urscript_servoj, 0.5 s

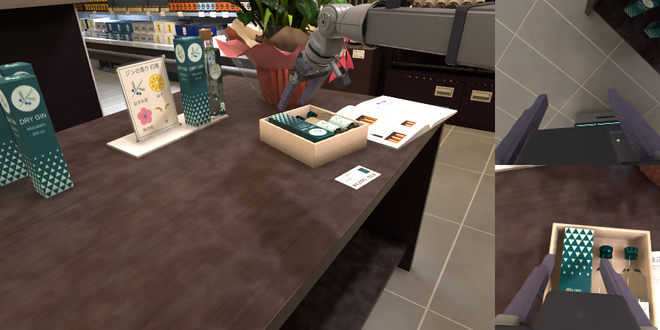R joints 68 150 141 3 -56 -6, 376 -927 118, 26 -49 -83, -89 -46 0, 60. L joints 0 155 187 0 -90 0, 793 169 79, 0 0 -100, 0 -100 0, 80. Torso joints 527. Camera 563 -99 397, -7 -88 -47, -99 10 -5
servoj([1.1784, 0.150, 0.141, 0.0573, -0.9837, -0.1057]) # right
rq_move(64) # right
servoj([-0.0001, 0.155, 0.187, -0.0007, -1.5711, 0.0002]) # left
rq_move(0) # left
set_torso([0.527])

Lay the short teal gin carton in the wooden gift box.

servoj([1.1788, 0.091, 0.082, 0.0577, -0.9825, -0.1062]) # right
rq_move(7) # right
